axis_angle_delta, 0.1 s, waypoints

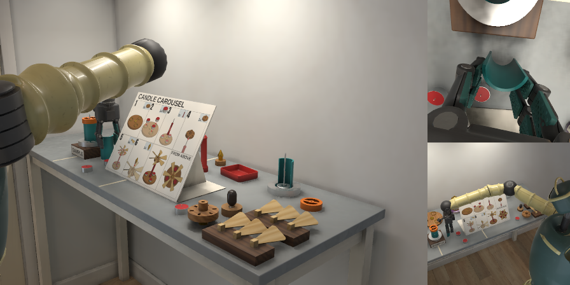R 817 286 930, 0 0 -100, 89 -46 0, 50. Camera -296 -882 1317, 82 52 -24, 53 -85 0

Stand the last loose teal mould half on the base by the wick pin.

position: 0.0 0.0 0.1; rotation: -0.76 -0.25 0.60 0.7; gripper: 4.1
